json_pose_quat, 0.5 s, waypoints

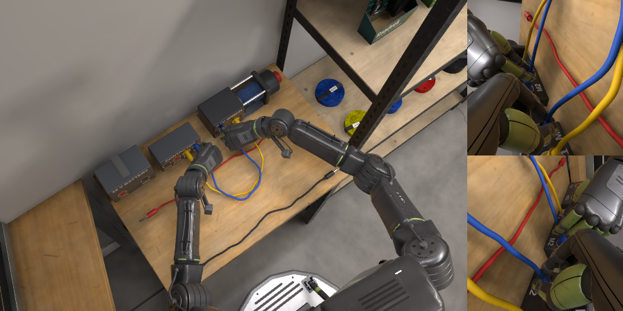R 646 -119 39, 61 1 -79, -1 100 1, 0, tips 18 39 123, 17 52 124, 6 44 66, -10 40 59, -21 40 53. L 646 -18 38, 66 -2 -75, 4 100 1, 0, tips 18 -40 123, 17 -50 124, 6 -43 65, -10 -40 58, -21 -40 52. Base. Camera 175 210 1408, 28 -21 -94, -58 -81 1
{"right": {"position": [0.646, -0.119, 0.039], "rotation": [0.323, -0.003, 0.946, 0.004], "gripper": 0.000, "thumb": [0.018, 0.039, 0.123], "index": [0.017, 0.052, 0.124], "middle": [0.006, 0.044, 0.066], "ring": [-0.010, 0.040, 0.059], "little": [-0.021, 0.040, 0.053]}, "left": {"position": [0.646, -0.018, 0.038], "rotation": [0.356, 0.021, 0.934, -0.002], "gripper": 0.000, "thumb": [0.018, -0.040, 0.123], "index": [0.017, -0.050, 0.124], "middle": [0.006, -0.043, 0.065], "ring": [-0.010, -0.040, 0.058], "little": [-0.021, -0.040, 0.052]}, "base": [0.000, 0.000, 0.000]}

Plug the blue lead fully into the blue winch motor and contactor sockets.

{"right": {"position": [0.641, -0.120, 0.043], "rotation": [0.330, 0.001, 0.944, 0.004], "thumb": [0.021, 0.075, 0.102], "index": [0.025, 0.016, 0.100], "middle": [0.006, 0.045, 0.063], "ring": [-0.011, 0.042, 0.057], "little": [-0.021, 0.041, 0.051]}, "left": {"position": [0.639, -0.016, 0.042], "rotation": [0.362, 0.018, 0.932, -0.003], "thumb": [0.021, -0.075, 0.103], "index": [0.025, -0.014, 0.100], "middle": [0.006, -0.044, 0.063], "ring": [-0.011, -0.042, 0.056], "little": [-0.021, -0.041, 0.051]}, "base": [0.001, 0.000, 0.000]}
